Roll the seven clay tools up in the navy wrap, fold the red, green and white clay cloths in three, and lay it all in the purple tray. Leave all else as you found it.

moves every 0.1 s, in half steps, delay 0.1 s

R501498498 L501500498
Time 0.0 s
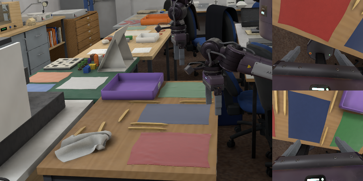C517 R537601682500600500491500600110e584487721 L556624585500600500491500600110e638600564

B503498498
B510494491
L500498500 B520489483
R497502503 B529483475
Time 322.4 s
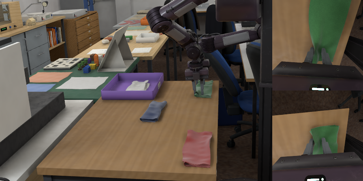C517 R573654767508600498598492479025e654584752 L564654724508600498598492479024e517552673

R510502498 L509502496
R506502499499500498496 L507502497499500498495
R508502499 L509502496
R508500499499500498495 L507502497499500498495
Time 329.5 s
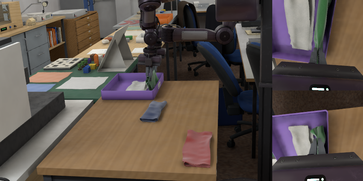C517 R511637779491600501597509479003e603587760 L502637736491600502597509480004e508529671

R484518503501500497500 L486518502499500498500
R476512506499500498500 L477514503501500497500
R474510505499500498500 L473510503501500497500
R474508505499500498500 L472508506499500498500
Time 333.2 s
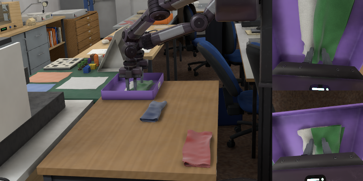C517 R488651784498600500598502479034e573569762 L479651741498600501598502480035e519541689

R496498500502500504509 L495496498500500504508
R496496500 L495494498
R496494502501500502504 L497494499501500502504
R498488501502500504500 L499490498
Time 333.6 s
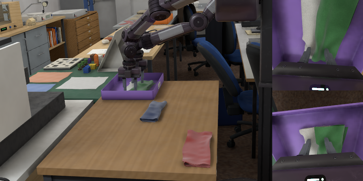C517 R487651784496600501598504479047e573569762 L478651741496600501598504480047e519541690

R502482499 L502482495502500504500
R508472499499500503500 L508472494
R514462498500500504500 L515464494499500503500e482470484
R523456497 L522454495499500503500e480462478
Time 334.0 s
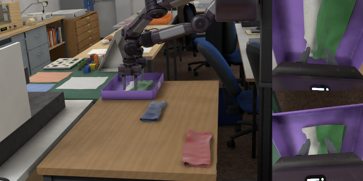C517 R487645784493600501597507479047e577573761 L478646741494600501598506480047e515536685

R529452496 L529450492501500502500e476464471
R533448494 L534446492
R534448492501500502500 L535446491500500500500
R536450493 L538448492
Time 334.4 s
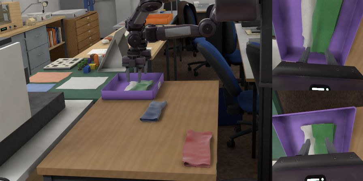C517 R494634783492600501597508479047e585578761 L485634739493600502598507480047e509527676

R542452490 L542452490
R548460490 L548462490
R557472490499500498500 L556470488
R565482489500500496500 L564480487499500498500
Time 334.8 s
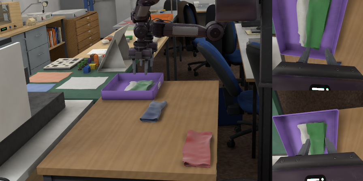C517 R504626781492600501597508479047e595583764 L495626737493600502598507480047e507523670

R567488488500500496500 L566486486498500496500e497494488
R558492488498500496500 L560492487e498494496
R548494490498500496500 L548494490499500498500
R531494495 L532496493
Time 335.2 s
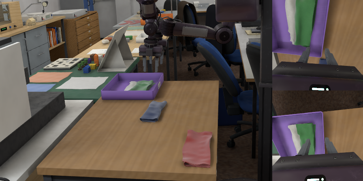C517 R516623778494600501598506479047e606587767 L508623735494600501598506480047e506521668

R516498497 L515498495499500498500
L507498497
L504500498
hold
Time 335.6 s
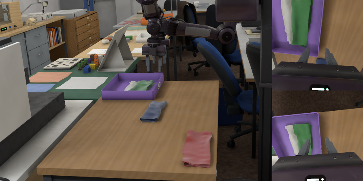C517 R518623778495600501598505479047e607588768 L510623734495600501598505480047e506522668

hold
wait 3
L500498500
hold
hold
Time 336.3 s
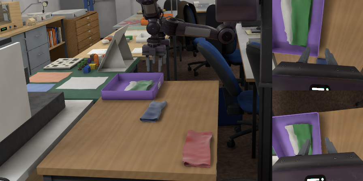C517 R518623778495600501598505479047e607588768 L509623734495600501598505480047e506522668

R501498497
hold
L502500499 B499502500
R502500499 B498507500
B496514500
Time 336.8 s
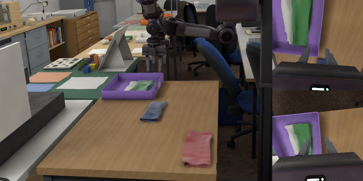C517 R518623778495600501598505479047e607588767 L509623734495600501598505480047e506522668

B493521500
L500498491502500499500 B491528500
B489535500
B487542500
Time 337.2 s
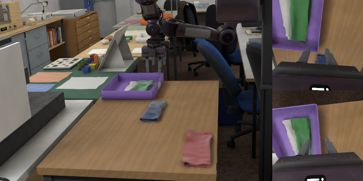C517 R517624767495600500598505479047e606588754 L508623723495600501598505480047e505522654

B485547500
B484551501
B483555501
B481559500
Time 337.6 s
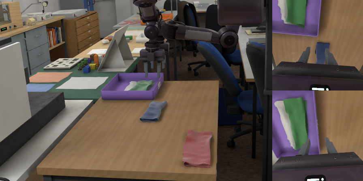C517 R514623744495600501598505479047e603588731 L506623701495600501598505480047e502522630

B480562500
B480563500
B480564500
B480565500
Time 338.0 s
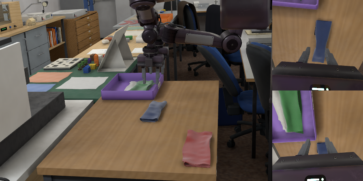C517 R511623715495600501598505479047e600588701 L503623671495600501598505480047e499522601

B480564501
B480562501
B481560500
B482557500
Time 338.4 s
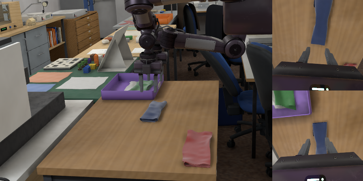C517 R508623685495600501598505479047e596588672 L499623642496600501598505480047e496522572

B483553500
B485548500
B487543500
B488537500
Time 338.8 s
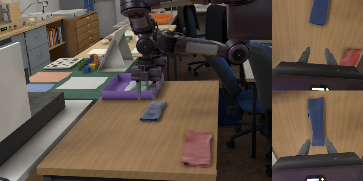C517 R506623664495600501598505479047e595588654 L497623620496600501598505480047e494522554

B490530500
B493523500
B495517500
B497510500
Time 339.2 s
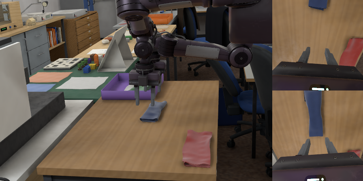C517 R504623648495600501598505479047e593588638 L496623605495600501598505480047e493522538

hold
hold
hold
hold
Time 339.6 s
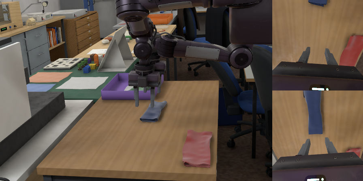C517 R504624647495600501598505479047e593588637 L495623604496600501598505480047e492522537

hold
hold
R504498494 L503500492
R508500488 L507500486
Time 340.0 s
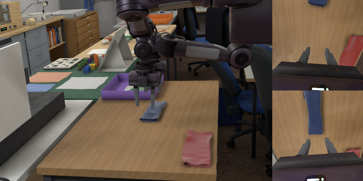C517 R504623647495600501598505479047e593588637 L495623603495600501598505480047e492522536

R517504469 L517502469
R524504450499500498500 L525506448499500498500
R533506431 L532508429
R536508419501498497500 L536510419501500497500
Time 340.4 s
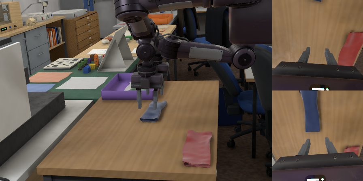C517 R508624639496600500598504479047e597589637 L499625595496600501598504480047e491522527

R539510415500498496500 L539510415500498496500
R540510417 L539510415e503498433
R539510420498500496500 L540512417498500496500
R540512421498500496500 L540512421498500496500
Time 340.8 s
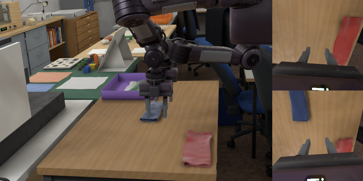C517 R516627620498600501598502480047e602589637 L508627576498600501598502481047e492523511

R541518430498498496500 L539516429498500496500
R541522439498498496500 L540522437498500496500
R540524447498500496500 L540526447498500496500
R542528456498500496500 L542530456498500496500
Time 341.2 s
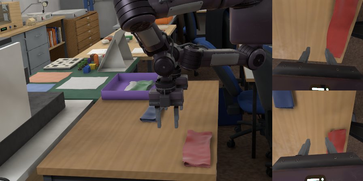C517 R525631605501600500598499481047e605590636 L516631561501600500598499481047e495525499

R541532460498500496500 L543532459498500496500e510516474
R541532460498500496500 L540530461e510512478
R536526462498500496500 L535526465499500498500
R528520470 L531520471500500496500e517518473
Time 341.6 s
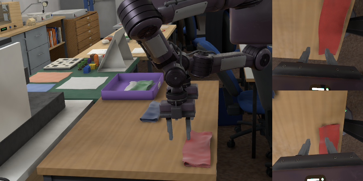C517 R533638596504600499598496481047e609590634 L525638552503600499598497480047e498529494

R519514483 L521514482e516518476
R510506493 L509506492e511512484
Le505506496
R503500501 L503498501
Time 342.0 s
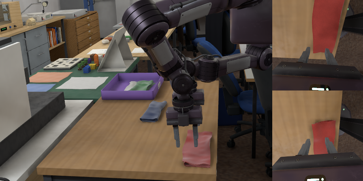C517 R537641592505600499598495481047e611590633 L528641548505600500598495481047e500531490

hold
hold
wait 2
R503498503 L503500503
hold
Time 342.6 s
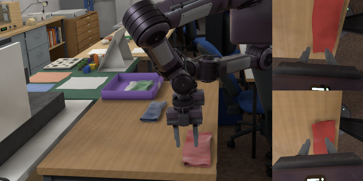C517 R537641592505600499598495481047e611590633 L528641548505600500598495481047e500531490

hold
hold
R503502501500500500513 L503502501500500500513
R504506500 L503506503
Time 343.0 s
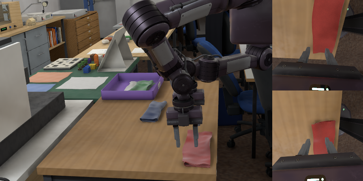C517 R537641592505600499598495481047e611590633 L528641548505600500598495481047e500532490

R508514503499500498500 L506514504
R510524507 L509522505
R511532506 L510530507497500499500
R513534505 L508532508
